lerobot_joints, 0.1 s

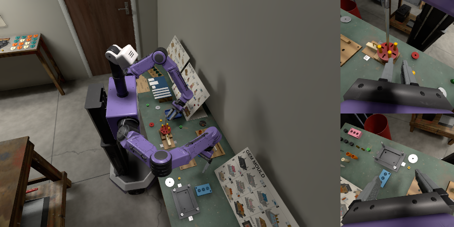R joints 131 55 43 98 -22 -141 41, 433 -408 205, -40 -39 -83, -70 72 0, 94. L joints 133 -3 22 101 48 -80 59, 346 11 128, -65 -39 -66, -51 86 -1, 24. Torso joints 730. Base. Camera 183 -779 1171, 13 62 -78, 99 -16 4
{"right_j1.pos": 131.0, "right_j2.pos": 55.1, "right_j3.pos": 42.8, "right_j4.pos": 98.4, "right_j5.pos": -22.5, "right_j6.pos": -140.7, "right_j7.pos": 41.3, "right_grip.pos": 100, "left_j1.pos": 132.5, "left_j2.pos": -3.3, "left_j3.pos": 22.4, "left_j4.pos": 100.7, "left_j5.pos": 48.0, "left_j6.pos": -80.3, "left_j7.pos": 58.7, "left_grip.pos": 26, "t1.pos": 729.7, "forward.pos": 0.0, "left.pos": 0.0, "turn_left.pos": 0.0}

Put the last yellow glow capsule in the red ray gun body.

{"right_j1.pos": 131.1, "right_j2.pos": 55.0, "right_j3.pos": 42.8, "right_j4.pos": 98.3, "right_j5.pos": -22.4, "right_j6.pos": -140.8, "right_j7.pos": 41.3, "right_grip.pos": 100, "left_j1.pos": 135.0, "left_j2.pos": -1.0, "left_j3.pos": 16.9, "left_j4.pos": 104.5, "left_j5.pos": 42.5, "left_j6.pos": -85.2, "left_j7.pos": 52.1, "left_grip.pos": 26, "t1.pos": 729.2, "forward.pos": 0.2, "left.pos": 0.0, "turn_left.pos": 0.0}
